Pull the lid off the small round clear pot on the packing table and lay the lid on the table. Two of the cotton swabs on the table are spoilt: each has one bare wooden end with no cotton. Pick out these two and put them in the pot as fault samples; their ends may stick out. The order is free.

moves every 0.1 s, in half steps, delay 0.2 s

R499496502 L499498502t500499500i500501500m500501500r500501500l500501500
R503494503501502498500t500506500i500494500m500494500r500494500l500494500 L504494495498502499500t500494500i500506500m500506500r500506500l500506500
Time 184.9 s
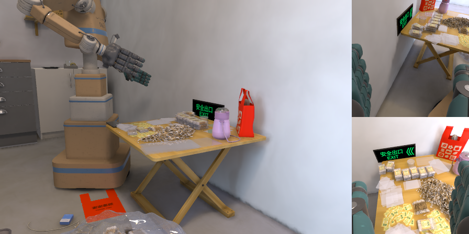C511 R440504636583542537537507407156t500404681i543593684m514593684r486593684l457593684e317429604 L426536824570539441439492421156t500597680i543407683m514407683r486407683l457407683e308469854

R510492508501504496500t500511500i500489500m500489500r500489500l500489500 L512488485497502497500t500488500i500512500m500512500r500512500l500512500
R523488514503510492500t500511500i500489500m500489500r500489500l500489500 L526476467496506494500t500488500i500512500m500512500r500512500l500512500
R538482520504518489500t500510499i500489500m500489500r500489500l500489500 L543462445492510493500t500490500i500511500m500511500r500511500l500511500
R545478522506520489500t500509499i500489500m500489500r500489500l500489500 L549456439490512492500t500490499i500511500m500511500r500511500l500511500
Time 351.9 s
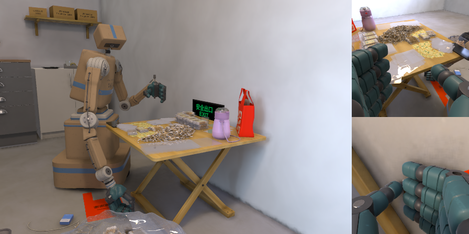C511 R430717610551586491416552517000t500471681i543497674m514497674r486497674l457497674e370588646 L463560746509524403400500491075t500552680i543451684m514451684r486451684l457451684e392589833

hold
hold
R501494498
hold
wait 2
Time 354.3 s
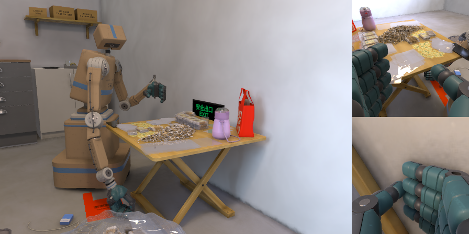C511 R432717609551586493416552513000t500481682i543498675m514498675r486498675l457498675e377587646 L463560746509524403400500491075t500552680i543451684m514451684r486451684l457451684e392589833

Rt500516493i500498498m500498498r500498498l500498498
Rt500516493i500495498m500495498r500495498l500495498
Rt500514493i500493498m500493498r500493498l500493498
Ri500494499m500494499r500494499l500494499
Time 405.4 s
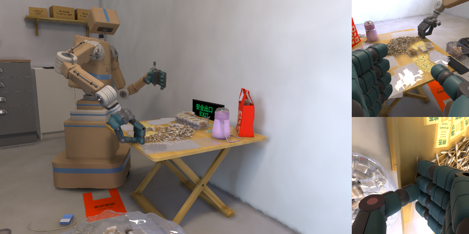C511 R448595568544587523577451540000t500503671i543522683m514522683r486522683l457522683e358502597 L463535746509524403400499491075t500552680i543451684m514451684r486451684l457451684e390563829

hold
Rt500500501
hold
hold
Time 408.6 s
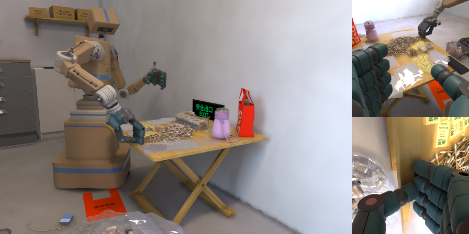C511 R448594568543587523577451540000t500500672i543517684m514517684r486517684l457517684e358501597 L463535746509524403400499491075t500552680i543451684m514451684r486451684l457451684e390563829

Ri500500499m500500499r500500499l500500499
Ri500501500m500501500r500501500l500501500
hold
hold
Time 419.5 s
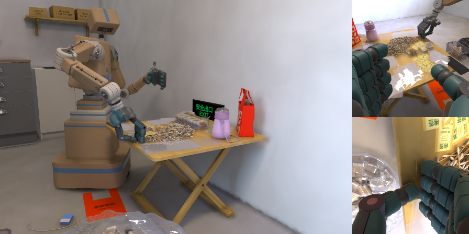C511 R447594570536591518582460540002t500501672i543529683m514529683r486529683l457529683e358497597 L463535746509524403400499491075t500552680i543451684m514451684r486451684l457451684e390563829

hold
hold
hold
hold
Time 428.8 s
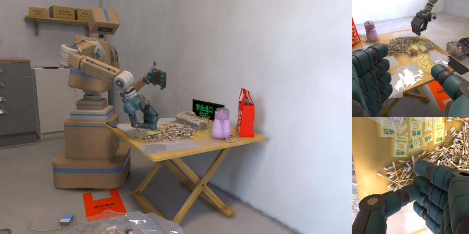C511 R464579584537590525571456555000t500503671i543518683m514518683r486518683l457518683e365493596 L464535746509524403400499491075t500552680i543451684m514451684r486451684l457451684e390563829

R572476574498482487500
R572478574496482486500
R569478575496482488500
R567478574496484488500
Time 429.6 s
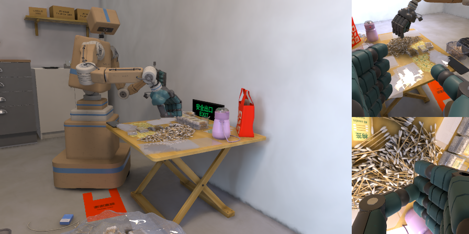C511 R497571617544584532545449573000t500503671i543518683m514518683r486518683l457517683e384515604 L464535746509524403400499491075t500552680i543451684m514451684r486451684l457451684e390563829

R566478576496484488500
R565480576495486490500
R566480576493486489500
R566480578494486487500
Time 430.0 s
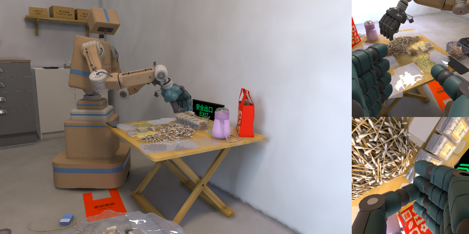C511 R512567634547581534530449580000t500503671i543518683m514518683r486518683l457517683e399525614 L464535746509524403400499491075t500552680i543451684m514451684r486451684l457451684e390563828

R565480580494486487500
R566482578493486489500
R566486578493488489500
R566492578491488488500
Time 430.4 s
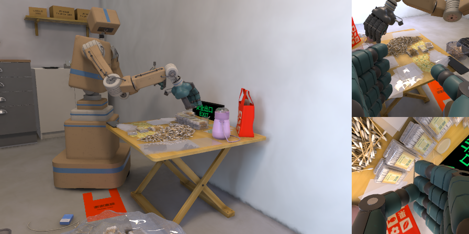C511 R530563653550579536515451586000t500503671i543518683m514518683r486518683l457517683e418531631 L463535746509524403400499491075t500552680i543451684m514451684r486451684l457451684e390563828

R566500576490486486500
R561516572486486485500
R555530562486488486500
R538530543489492488500
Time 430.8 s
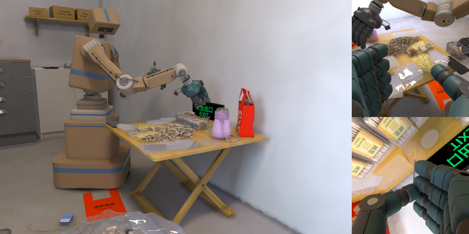C511 R545563670552577536501456590000t500503671i543518683m514518683r486518683l457517683e431532648 L464535746509524403400499491075t500552680i543451684m514451684r486451684l457451684e390564828

R522524522491494490500
R506512506
R499500502
hold
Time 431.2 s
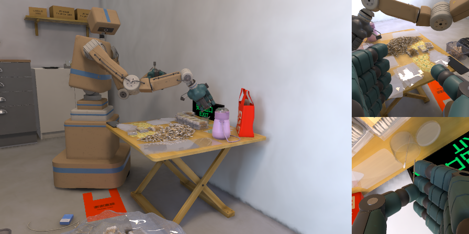C511 R553570678555576534492464593000t500503671i543518683m514518683r486518683l457517683e434533655 L463535746509524403400499491075t500552680i543451684m514451684r486451684l457451684e390564828

hold
hold
hold
R497496497
hold
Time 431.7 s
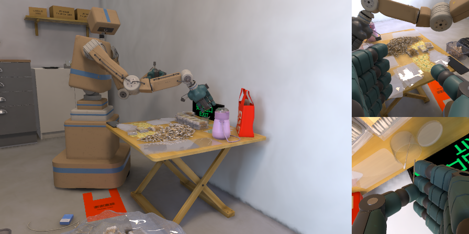C511 R553570678556576534492464593000t500503671i543518683m514518683r486518683l457517683e434533655 L463535746509524403400499491075t500552680i543451684m514451684r486451684l457451684e390564828

R498496499
hold
hold
R499506504
R501518504
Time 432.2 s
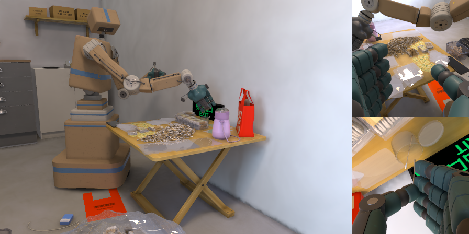C511 R553571678556576534493464593000t500503671i543518683m514518683r486518683l457517683e434533655 L463535746509524403400499491075t500552680i543451684m514451684r486451684l457451684e390564828

R501524503
R501524503500502500500
R499520504
R497516503
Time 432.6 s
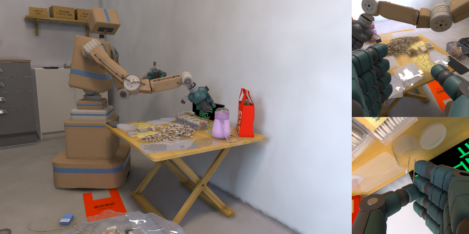C511 R554575678555576534493464593000t500503671i543518683m514518683r486518683l457517683e434533656 L464535746509524403400499491075t500552680i543451684m514451684r486451684l457451684e390564828

R498512499
R498510499
R497504501
hold
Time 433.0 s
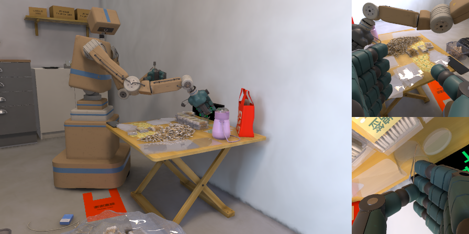C511 R554579678556576533493464593000t500503671i543518683m514518683r486518683l457517683e434534657 L463535746509524403400499491075t500552680i543451684m514451684r486451684l457451684e390564828

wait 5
R497494501
hold
hold
R497496501
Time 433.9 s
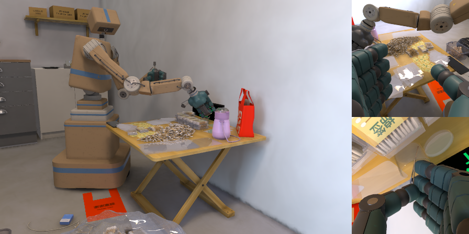C511 R554580679556576533493464593000t500503671i543518683m514518683r486518683l457517683e434534658 L463535746509524403400499491075t500552680i543451684m514451684r486451684l457451684e390564828

hold
Rt500494503i500500501m500500501r500500501l500500501
hold
Rt500494503
Rt500494504
Rt500494503i500500499m500500499r500500499l500500499
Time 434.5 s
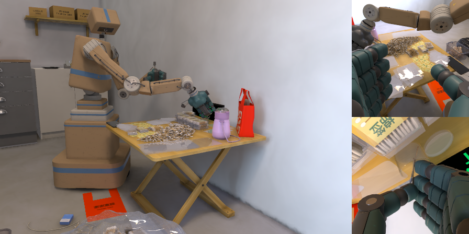C511 R554580679556576533493464593000t500499673i543518684m514518684r486518684l457518684e434534658 L463535746509524403400499491075t500552680i543451684m514451684r486451684l457451684e390564828

hold
Rt500496502
Rt500497502
hold
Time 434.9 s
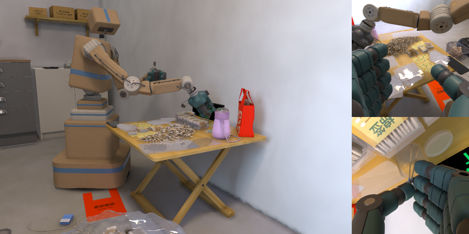C511 R554580679556576533493464593000t500494676i543517683m514517683r486517683l457517683e434534658 L463535746509524403400499491075t500552680i543451684m514451684r486451684l457451684e390564828

hold
R497482501
R497464501t500499501
R497440501
R497430501
R497450501
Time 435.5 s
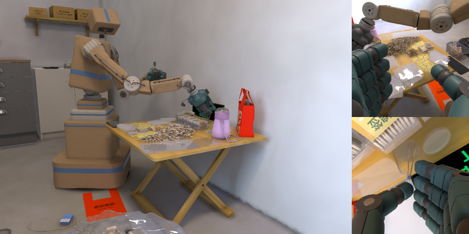C511 R554577679556576533493464593000t500492677i543518683m514518683r486518683l457518683e434534657 L464535746509524403400499491075t500552680i543451684m514451684r486451684l457451684e390564828

R497482501
R497498501500500500500
hold
R496494499t500488502
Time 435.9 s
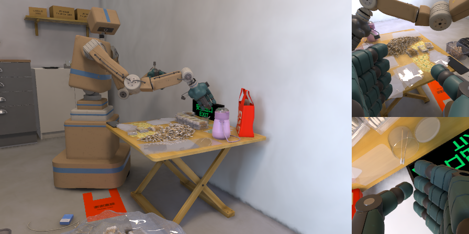C511 R554568679556576533493464593001t500491678i543518683m514518683r486518683l457518683e435532656 L463535746509524403400499491075t500552680i543451684m514451684r486451684l457451684e390564828

R489488494t500483502i500505500m500505500r500505500l500505500
R477480488t500479502i500511500m500511500r500511500l500511500
R459468477t500479501i500515500m500515500r500515500l500515500
R445456468t500479500i500516500m500516500r500516500l500516500
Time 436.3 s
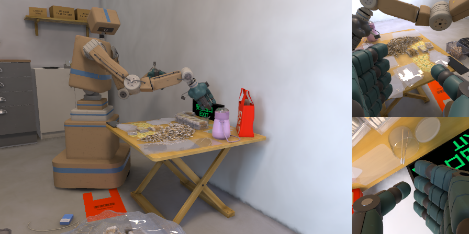C511 R553567678556576533493464593013t500481680i543520683m514520683r486520683l457520683e433533653 L464535746509524403400499491075t500552680i543451684m514451684r486451684l457451684e390564828

R439452462t500479500i500518500m500518500r500518500l500518500
R437450461t500483500i500514500m500514500r500514500l500514500
R437450461500498500500
R437450461
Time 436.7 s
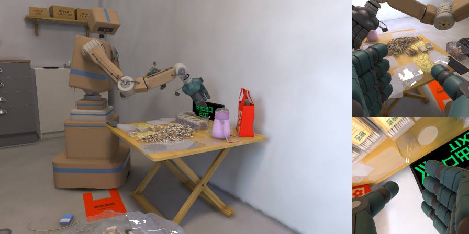C511 R543559671556576533493465593050t500462680i543538684m514538684r486538684l457538684e426535644 L463534746509524403400499491075t500552680i543451684m514451684r486451684l457451684e390563828

R435448460
R437448461
R437450461
R442454465
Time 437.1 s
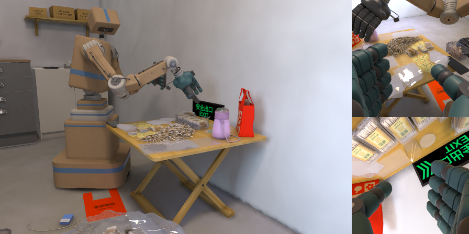C511 R529549663557576533493465593068t500452680i543546683m514546683r486546683l457546683e416531629 L463535746509524403400499491075t500552680i543451684m514451684r486451684l457451684e390563828

R456462474
R472474484
R486486493
R494494498
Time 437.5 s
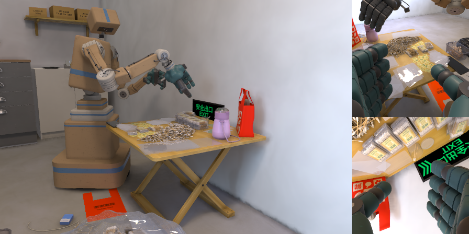C511 R517540655557576533493465593069t500451680i543546683m514546683r486546683l457546683e405522615 L463534746509524403400500491075t500552680i543451684m514451684r486451684l457451684e390563828

hold
hold
hold
hold
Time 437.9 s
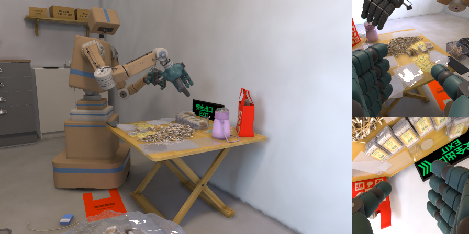C511 R515538654556576533493465593069t500451680i543546683m514546683r486546683l457546683e404520613 L464535746509524403400499491075t500552680i543451684m514451684r486451684l457451684e390563828

hold
hold
hold
hold
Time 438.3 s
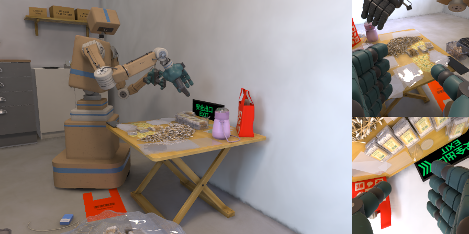C511 R515538654556576533493465593069t500451680i543546683m514546683r486546683l457546683e404520613 L463535746509524403400499491075t500552680i543451684m514451684r486451684l457451684e390563828

hold
hold
hold
hold
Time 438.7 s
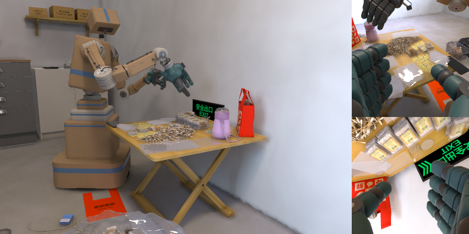C511 R515538654556576533493465593069t500451680i543546683m514546683r486546683l457546683e404520613 L463535746509524403400499491075t500552680i543451684m514451684r486451684l457451684e390563828

done
